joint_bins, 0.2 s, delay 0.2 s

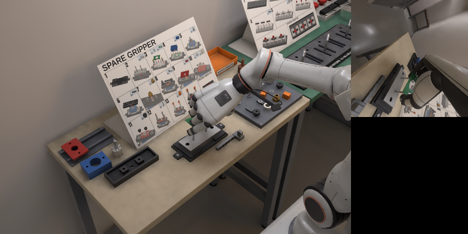R joints 13 -18 129 34 70 -160, 500 62 79, 55 1 -83, -2 100 0, 42, tips 21 21 177, 21 107 178, 9 63 92, -15 60 81, -31 59 74. Torso joints 345. Base. Camera -169 690 942, 58 -46 -67, -65 -76 -4

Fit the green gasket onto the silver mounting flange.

128 128 128 128 128 128 48 128 129 128 128 127 128 128 128 128 128 128 128 128 128 128 128 128 128 128
